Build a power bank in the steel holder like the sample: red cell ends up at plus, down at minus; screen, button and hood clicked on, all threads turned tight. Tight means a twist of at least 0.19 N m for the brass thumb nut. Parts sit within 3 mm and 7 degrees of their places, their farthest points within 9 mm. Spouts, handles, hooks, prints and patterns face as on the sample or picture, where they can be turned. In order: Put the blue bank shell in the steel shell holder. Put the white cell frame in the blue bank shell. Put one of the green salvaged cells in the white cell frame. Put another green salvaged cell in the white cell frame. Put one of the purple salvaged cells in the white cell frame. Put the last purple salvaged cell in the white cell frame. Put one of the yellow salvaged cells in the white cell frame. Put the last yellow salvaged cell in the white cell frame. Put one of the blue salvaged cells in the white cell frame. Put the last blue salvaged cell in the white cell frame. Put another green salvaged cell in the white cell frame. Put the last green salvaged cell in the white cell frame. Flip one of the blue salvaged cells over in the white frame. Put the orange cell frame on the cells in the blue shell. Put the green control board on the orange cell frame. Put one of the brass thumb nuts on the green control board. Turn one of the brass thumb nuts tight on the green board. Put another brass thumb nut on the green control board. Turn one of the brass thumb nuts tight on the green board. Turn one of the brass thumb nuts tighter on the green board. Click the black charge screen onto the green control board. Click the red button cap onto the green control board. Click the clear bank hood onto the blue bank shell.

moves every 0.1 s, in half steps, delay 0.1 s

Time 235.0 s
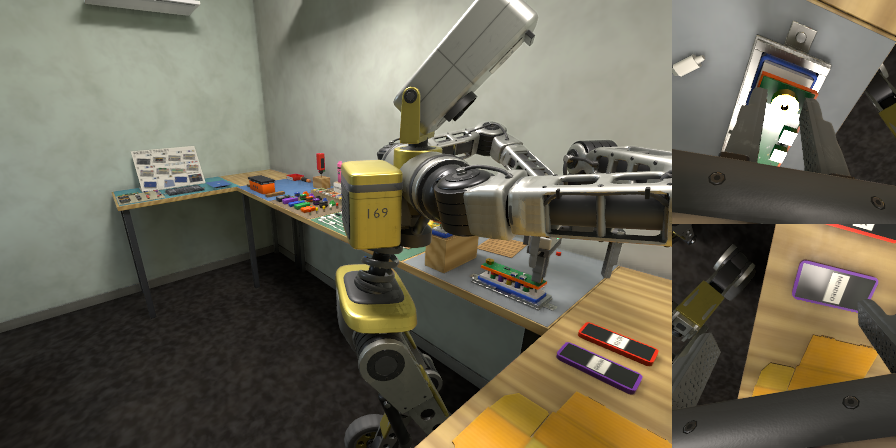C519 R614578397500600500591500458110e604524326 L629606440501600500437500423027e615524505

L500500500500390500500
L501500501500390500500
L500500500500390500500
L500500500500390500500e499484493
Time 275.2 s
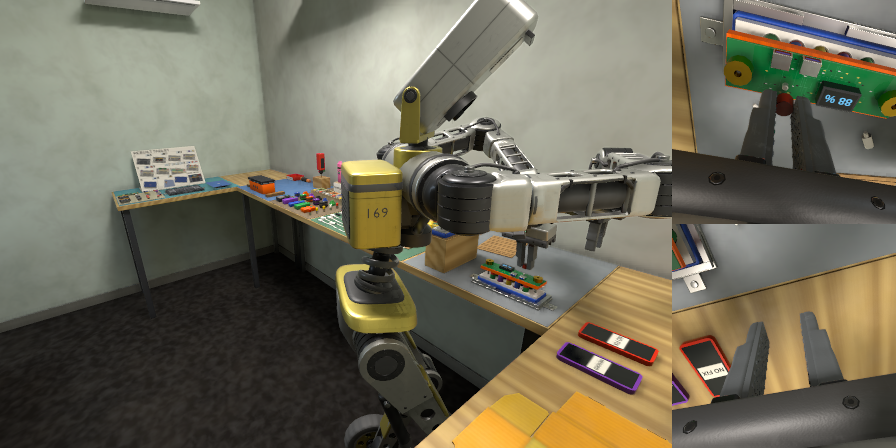C519 R662588444500600500582500557027e629533380 L624603449514599510442500581014e613521510

L500522497
L501516499
L500512500
hold
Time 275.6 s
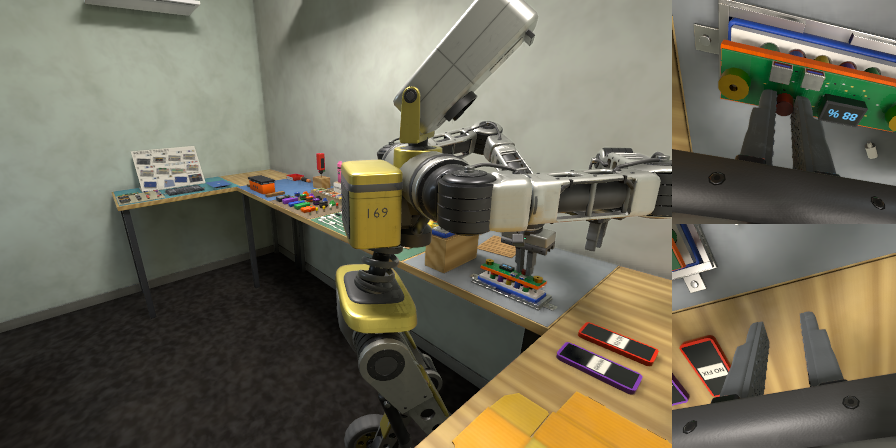C519 R662588444500600500582500557027e629533380 L624606449514598510442500581014e614523509

L500506500500500500500
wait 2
L500508500
L500512500
L500520500
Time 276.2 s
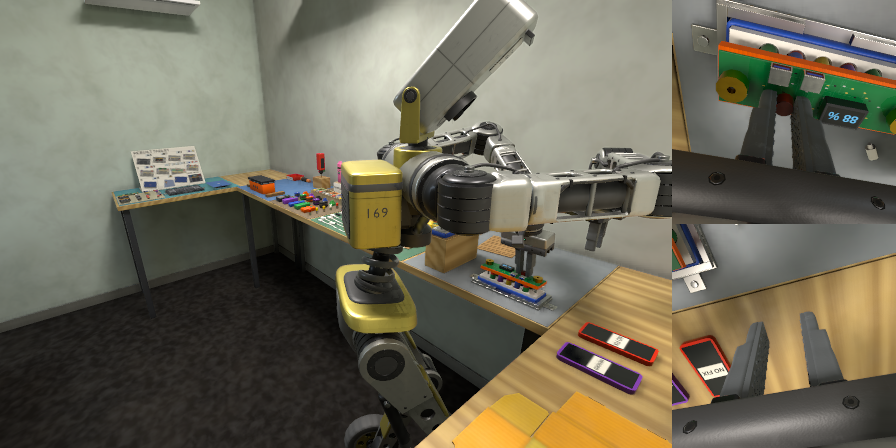C519 R662588444500600500582500557027e629533380 L624607449515598510442500581014e614524509

L500526500
L500532500
L500536500
L500534500
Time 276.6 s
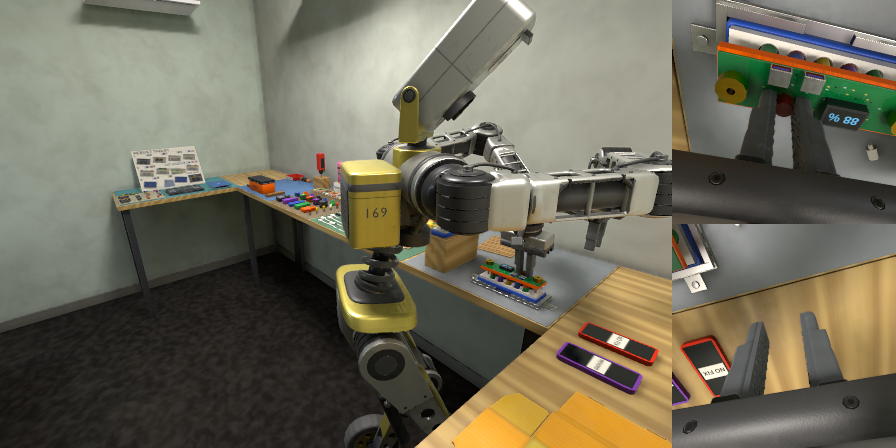C519 R662587444500600500582500557027e629533380 L624608449516598511442500581014e614524509

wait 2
L500524500
L500514500
L500502500
L499494499
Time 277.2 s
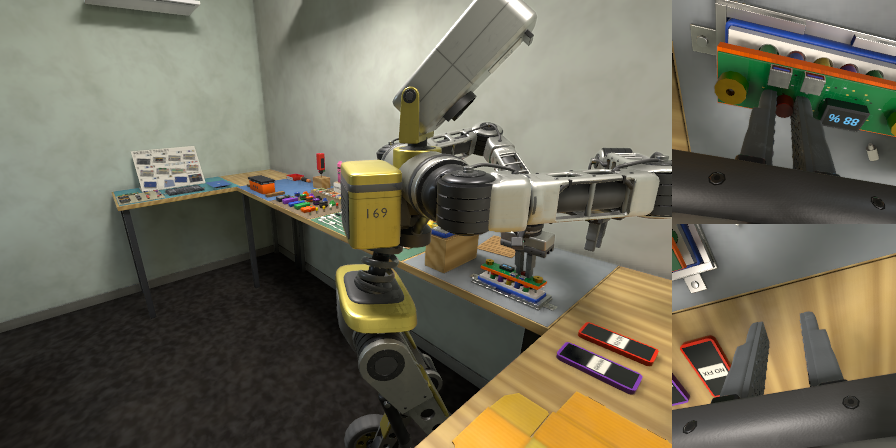C519 R662588444500600500582500557027e629533380 L624608449515598511442500581014e614524509

L499492499
L500492500
hold
hold
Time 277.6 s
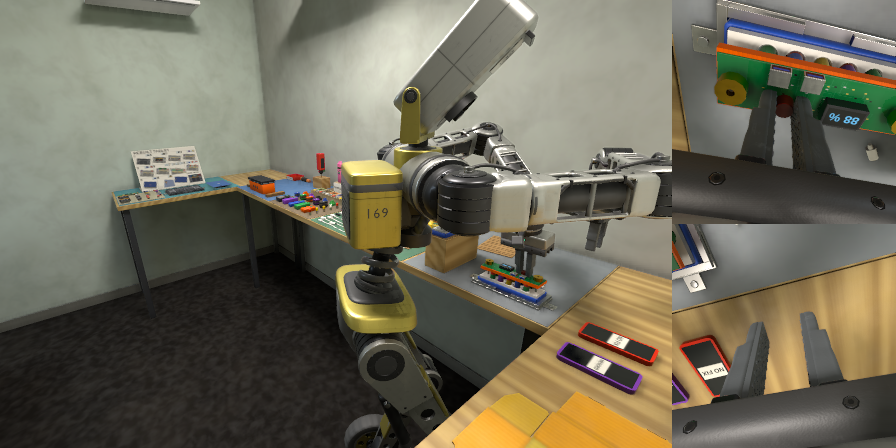C519 R662588444500600500582500557027e629533380 L624607449515598510442500581014e614524509

L500502500
L500506500500500500510
L500504500500500500506
hold
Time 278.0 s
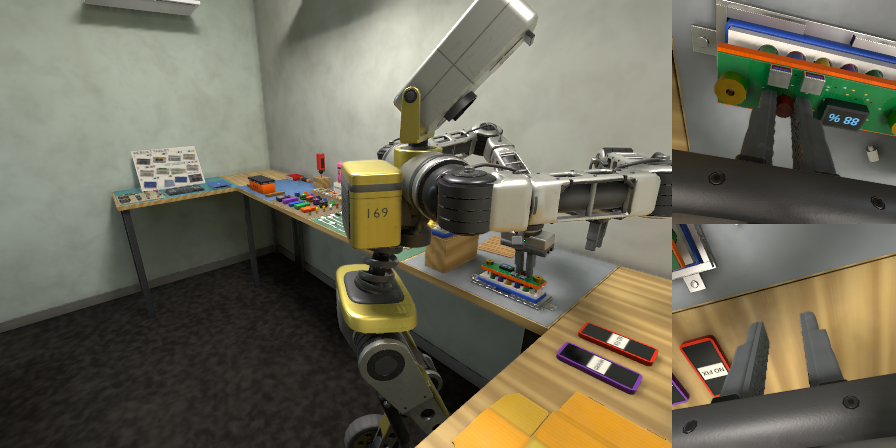C519 R662588444500600500582500557027e629533380 L625608449515598510442501581019e614525509

hold
R500500497500500500540 L500498500
R497498483500502500540 L500482500
R493496462500506500540 L500464506500496500540
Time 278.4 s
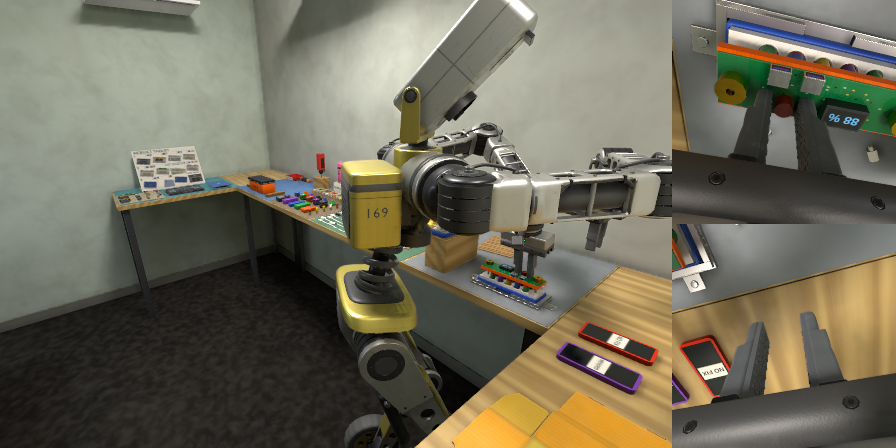C519 R662588444500600500582500557035e629533380 L624608449514598510442500581020e614524509

R488492433500512500540 L504456530499484501540
R482488411500514500535 L505454554496472501534
R479486399500516500500 L508460568496466501500
R479486397500516500500 L510466572496464501500
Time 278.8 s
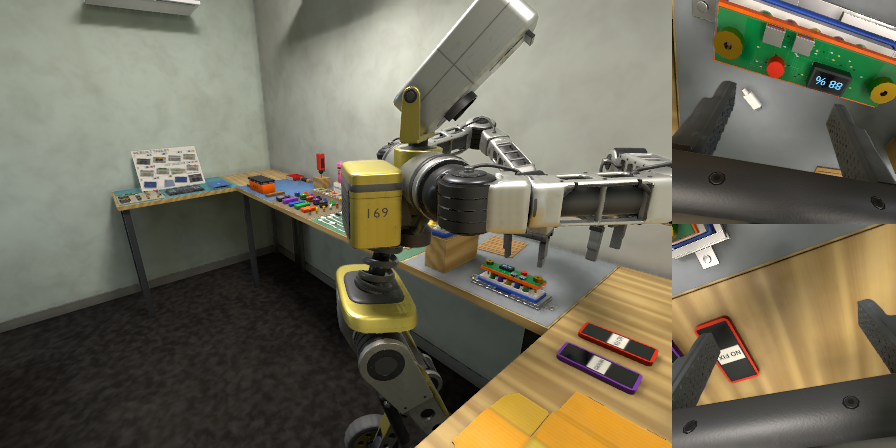C519 R660586430500600500586500551110e627532366 L625599455513599510433501574074e611520517

R479488397499516501500 L508470574496464501500e459482563
R479488397499518501500 L507472572496464501500
R479486397499518501500 L510472572496462501500
R479486397500516503500 L510472572496462501500
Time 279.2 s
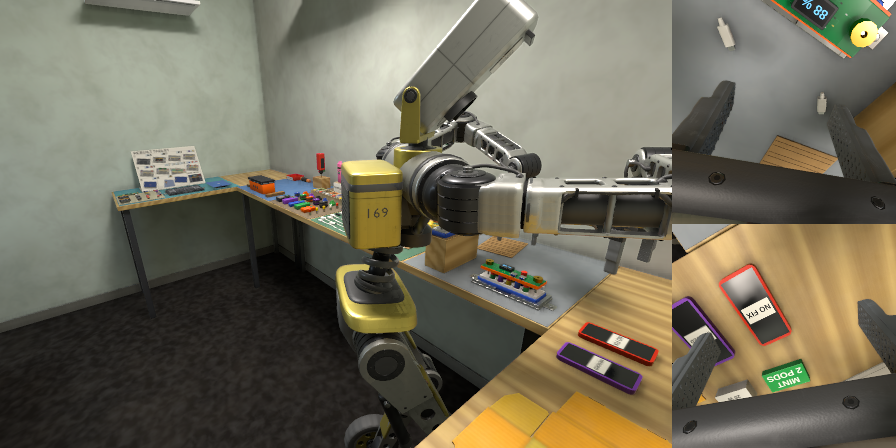C519 R655583408500600500592500539110e620531344 L627591471509599509415503553074e602516532

R479488397500516500500 L510472572496464501500
R479488397500516500500 L510472572497464500500
R481486398499516501500e434496433 L510472572497462500500
R482488402499516501500e438496446 L510472572496462501500
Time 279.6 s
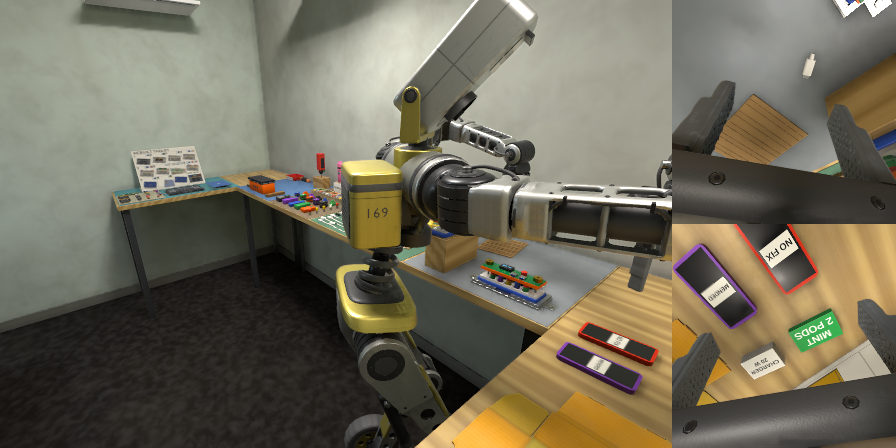C519 R650580385500600501596499527110e606531327 L630585487506600508404504527074e591516544

R485492425499512501500 L510472572496464501500
R489494452499508501500 L510472572496464501500
R497496477 L510472572496464501500
L510472572496464501500
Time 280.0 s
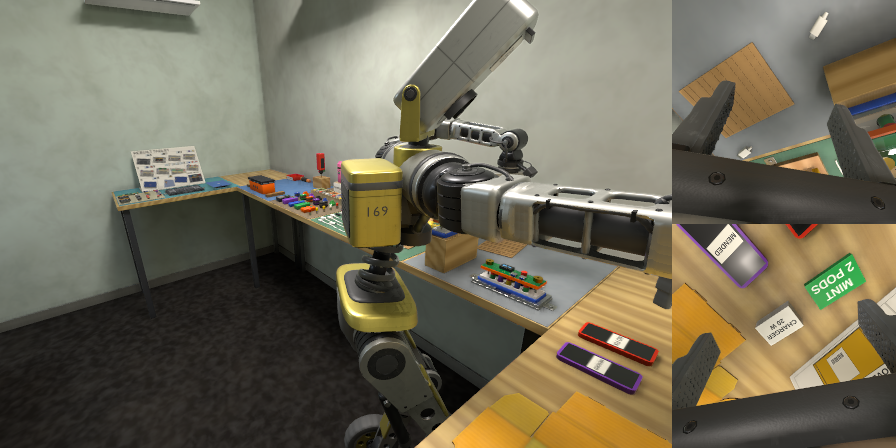C519 R646578368500600500598500518110e595531318 L632579503503600505400503498074e581516552

R500500500500500500500 L511472571496464501500
L510472569496464501500
L508472571497464500500
L508474568497464500500
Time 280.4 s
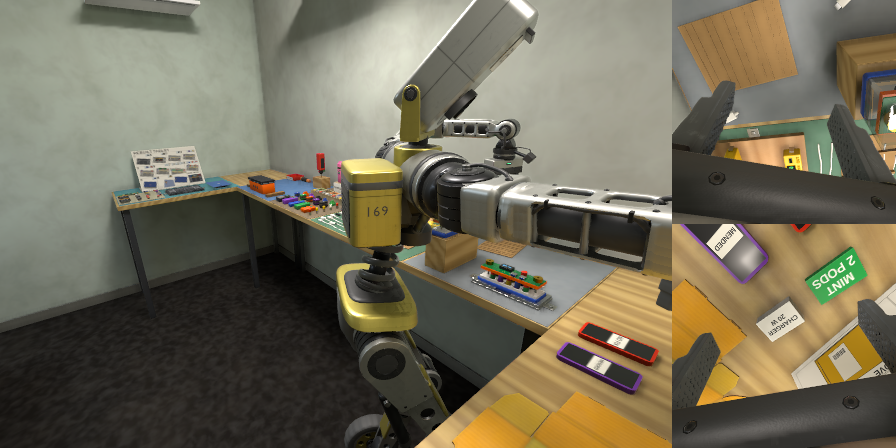C519 R646578367500600500598500517110e595531318 L634572519501600502404502471074e573518557

L508478551499472501500e486494503
L505486534499482501500
L504492516
L500498506500498500500
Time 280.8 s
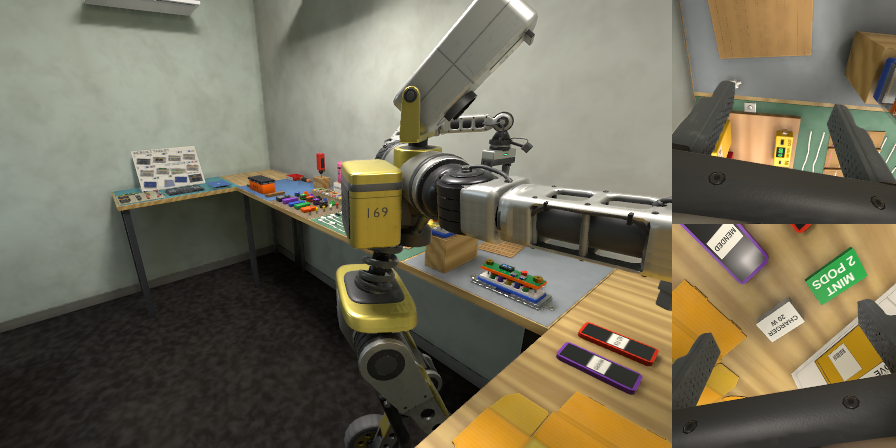C519 R646578367500600500598500517110e595532318 L636568530500600500413500451074e570518558

hold
hold
B499500501
B495500509
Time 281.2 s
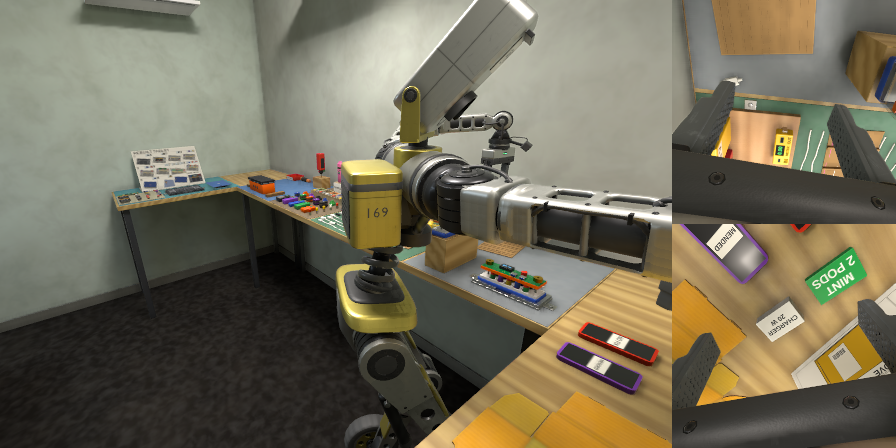C519 R646578367500600500598500517110e595532318 L636567531500600500413500450074e569518558

B488500522
B481499538
R499498501 L497500503 B474499551
R500500503 B468498561
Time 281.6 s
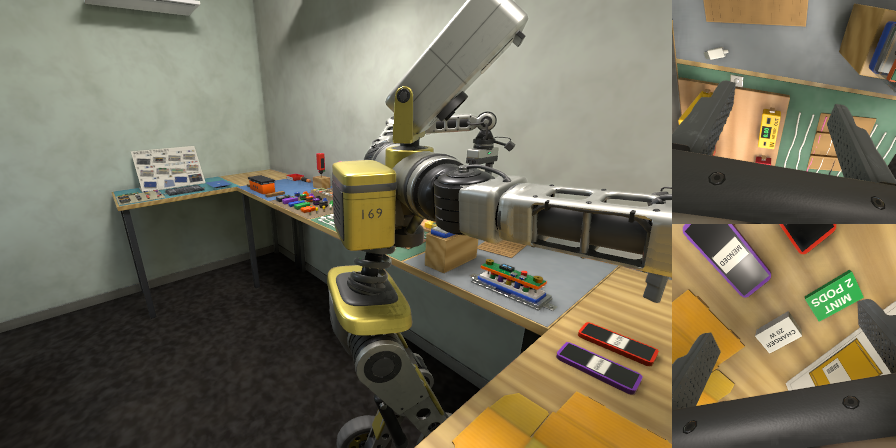C519 R645578376500600500597500526110e597532321 L622568538500600500418500443074e557518559

B465498566
L497498500 B464498569
B466498567
B469498561
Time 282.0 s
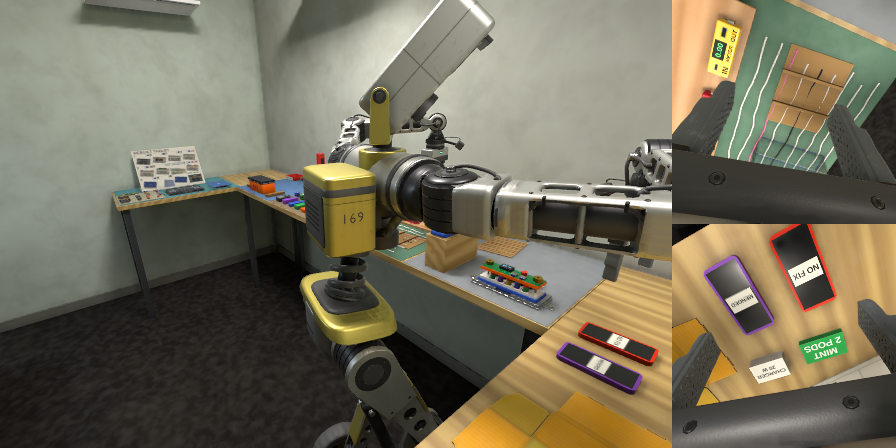C519 R640578397500600500589500545110e604532333 L583568550500600500431500427074e517518558

L501500499 B474498551
R501500499 B480499539
B488500524
L503502500
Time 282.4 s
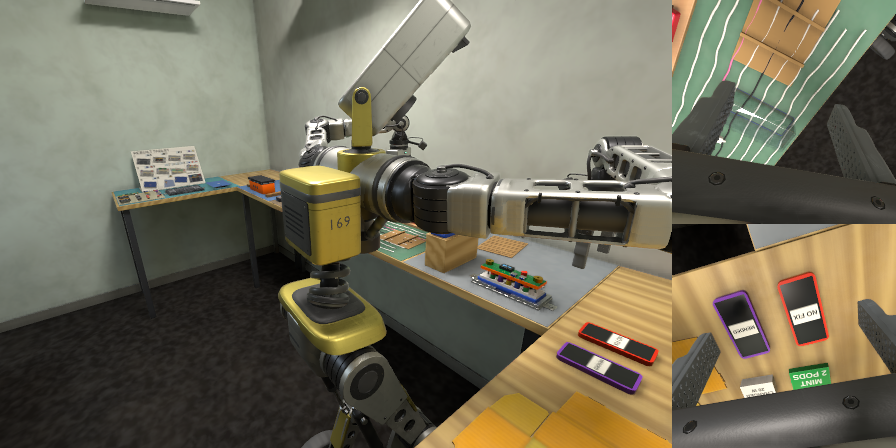C519 R633578410500600500582500557110e608532343 L555567554500600500442500418074e485518551

R503502497 L506502500
R503502497
hold
hold
